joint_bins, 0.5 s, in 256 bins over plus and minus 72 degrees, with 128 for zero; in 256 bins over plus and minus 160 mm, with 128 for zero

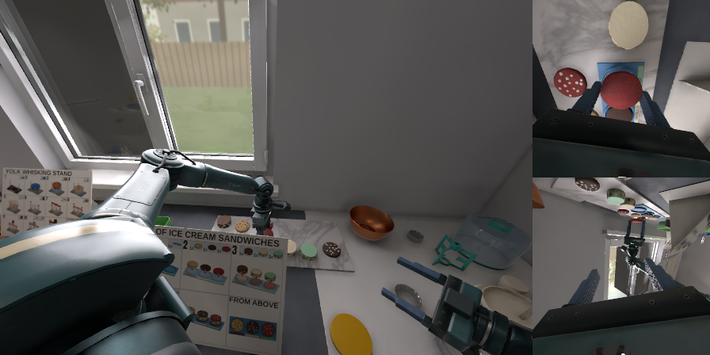R joints 59 47 -84 97 -15 27 58, 477 -26 210, 19 97 -16, -94 14 -30, 80. L joints 88 57 -115 84 -85 62 -44, 478 372 80, -1 -5 -100, -93 -36 3, 69. Torso joints 464. Base. Head 39 30. Camera 100 57 617, 67 54 -50, 63 -78 0

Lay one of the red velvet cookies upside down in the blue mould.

128 128 128 128 128 128 128 185 125 127 127 126 124 125 128 153 128 128 128 128 128 128
